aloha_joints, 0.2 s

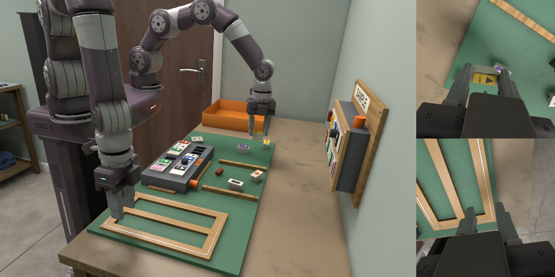R joints 32 19 31 121 1 10 -32, 294 -331 84, 0 1 -100, 0 -100 -1, 33. L joints -1 35 28 74 -1 43 -70, 520 180 117, 1 1 -100, -95 -31 -1, 44. Torso joints 718. Base. Camera 630 -747 481, -29 87 -40, 95 32 3
[-0.023, 0.604, 0.485, 1.298, -0.014, 0.747, -1.225, 0.47, 0.551, 0.323, 0.539, 2.110, 0.020, 0.174, -0.566, 0.35, 0.718, 0.000, 0.000, 0.000]

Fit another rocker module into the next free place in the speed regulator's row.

[-0.058, 0.539, 0.520, 1.373, -0.011, 0.713, -0.904, 0.36, 0.552, 0.323, 0.539, 2.110, 0.021, 0.174, -0.568, 0.35, 0.718, 0.000, 0.000, 0.000]
